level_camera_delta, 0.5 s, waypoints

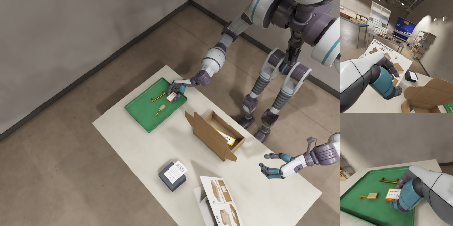R -125 1490 925, -54 65 -53, -70 1 72, 21, tips 23 32 153, 23 92 154, 9 55 84. L 340 1211 356, -70 57 44, 54 1 84, 32, tips 21 -32 153, 30 -84 155, 6 -85 154. Base. Camera 2291, -9 88 47, 100 10 0

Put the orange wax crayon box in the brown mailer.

R507480492500500499486t500512497i501487498m500500495 L499500500500500501499t500500500i500500500m500500500 B500500500
